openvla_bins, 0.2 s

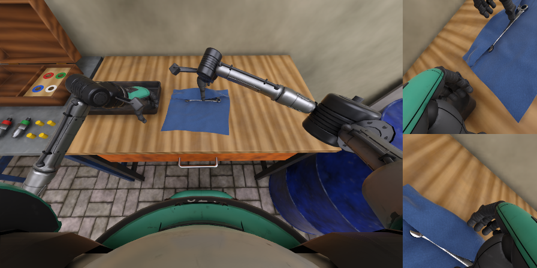R 6 -190 590, 1 47 88, -1 -88 47, 67, tips 15 6 124, 21 88 125, 4 88 125, -13 88 122, -28 90 109. L -198 -84 512, 1 48 88, -34 83 -45, 66, tips 15 -7 124, 21 -87 126, 4 -88 125, -13 -88 122, -28 -90 109. Base. Head 0 54. Camera 1284, 0 -48 -88

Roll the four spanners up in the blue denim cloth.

138 142 121 128 128 128 178 128 128 128 128 128 128 128 128 128 128 128 128 128 128 128 136 130 129 128 126 124 175 128 128 128 128 128 128 128 128 128 128 128 128 129 129 129 128 128 128 128 128
